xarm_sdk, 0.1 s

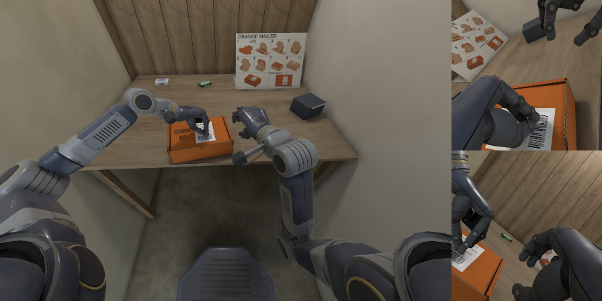R 496 -44 162, 59 23 -77, 72 29 63, 31, tips 15 23 124, 24 70 125, 6 69 125, -10 40 66, -21 39 60. L 536 83 99, -1 -30 -96, -65 73 -21, 0, tips 15 -45 122, 25 -50 126, 5 -50 125, -10 -44 54, -22 -43 49. Base. Head 0 50. Camera 109 1 496, 64 0 -77, 0 -100 0
right.set_servo_cartesian([495.5, -44.0, 161.7, 140.8, 0.2, 111.6])
right.set_gripper_position(278)
right.move_thumb(14.6, 23.4, 124.3)
right.move_index(24.0, 70.1, 125.4)
right.move_middle(6.5, 69.5, 125.2)
right.move_ring(-9.7, 40.5, 66.4)
right.move_little(-21.4, 38.6, 59.9)
left.set_servo_cartesian([536.5, 83.1, 98.6, -167.4, -11.7, -140.6])
left.set_gripper_position(0)
left.move_thumb(15.4, -45.1, 122.1)
left.move_index(25.0, -50.2, 125.7)
left.move_middle(4.9, -50.0, 124.6)
left.move_ring(-10.3, -43.7, 54.0)
left.move_little(-22.5, -42.8, 49.3)
base.move(0.0, 0.0, 0.0)
head.move(0.1, 49.8)

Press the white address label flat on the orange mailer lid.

right.set_servo_cartesian([496.2, -68.7, 171.0, 143.8, -6.1, 118.2])
right.set_gripper_position(282)
right.move_thumb(14.7, 23.5, 124.3)
right.move_index(24.0, 70.2, 125.4)
right.move_middle(6.5, 69.6, 125.0)
right.move_ring(-9.7, 40.5, 66.5)
right.move_little(-21.2, 38.6, 59.9)
left.set_servo_cartesian([532.2, 81.3, 83.9, -167.5, -11.9, -140.6])
left.move_thumb(16.4, -43.7, 122.1)
left.move_index(24.4, -49.9, 125.7)
left.move_middle(4.9, -51.4, 125.2)
left.move_ring(-10.3, -41.6, 58.2)
left.move_little(-21.4, -40.7, 53.0)
base.move(-0.1, -0.1, 0.0)
